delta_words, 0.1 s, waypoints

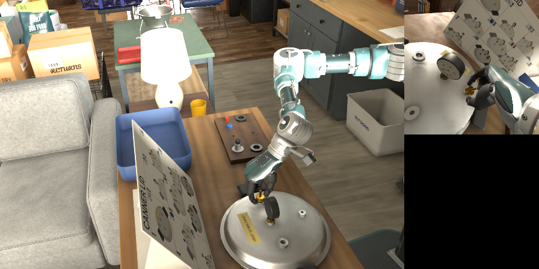R 119 764 782, 0 100 0, -94 0 -33, 16, tips 8 25 124, 22 66 125, 6 45 70, -10 42 62, -21 41 56. Base. Camera 829, -3 57 82, 100 6 0

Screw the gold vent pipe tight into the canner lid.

R up 1 close 15t494512500i506489499m500500499r500500500l500500499 B500500500
